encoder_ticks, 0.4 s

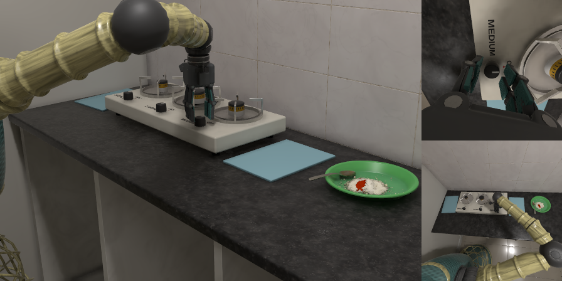R joints 139 58 41 112 -69 -77 -29, 661 -365 111, 0 0 -100, 94 -34 -1, 46. Torso joints 535. Base. Camera -346 -1612 597, 61 72 -34, 76 -65 -2
3626,2709,2517,3326,1258,1169,1718,46,535,0,0,2048

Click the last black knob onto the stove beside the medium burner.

3611,2714,2519,3329,1246,1178,1722,46,535,0,0,2048
